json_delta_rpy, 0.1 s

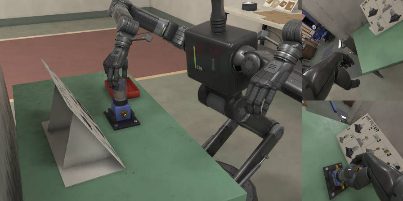R 498 -67 160, 0 0 -100, 87 50 0, 47, tips 15 16 125, 24 78 126, 6 78 125, -10 40 61, -21 40 55. L 350 458 242, 0 0 -100, -100 0 0, 52, tips 15 -13 124, 21 -80 125, 4 -80 125, -12 -81 122, -28 -83 109. Base. Camera 1033 918 652, -51 -73 -45, -82 57 0

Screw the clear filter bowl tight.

{"right": {"rotation": {"roll": 0.0, "pitch": 0.1, "yaw": -10.5}, "grip": 0.33, "thumb": {"thumb_x": -0.4, "thumb_y": -2.7, "thumb_z": 1.1}, "index": {"index_x": 0.2, "index_y": 1.4, "index_z": 0.0}, "middle": {"middle_x": 0.2, "middle_y": 1.5, "middle_z": 0.3}}}
